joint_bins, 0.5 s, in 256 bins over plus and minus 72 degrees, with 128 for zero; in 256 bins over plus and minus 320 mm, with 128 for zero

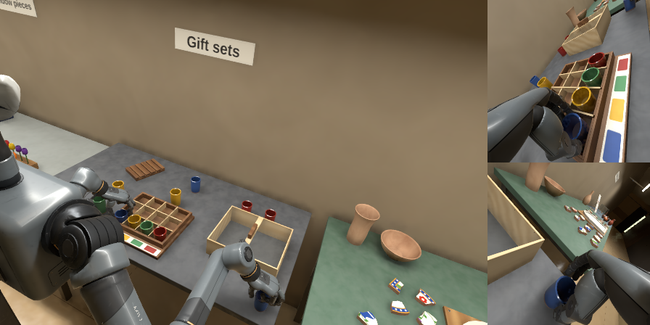R joints -28 46 9 117 10 -83 84, 355 -567 879, -1 0 -100, 24 -97 0, 60, tips 17 8 124, 27 84 125, 6 85 124, -13 40 66. L joints 25 68 -65 134 22 -48 44, 427 101 881, 1 1 -100, -76 65 0, 43, tips 17 -15 123, 26 -75 125, 6 -73 124, -13 -41 62. Torso joints 706. Base. Camera -206 -624 1737, 80 27 -53, 39 -91 12

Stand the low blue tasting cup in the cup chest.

128 128 128 128 128 128 128 123 128 131 128 128 125 128 128 125 128 128 128 128 128 128 128 128 128 128 128 123 128 131 128 128 126 128 128 128 128 128 128 128 128 128 128 128
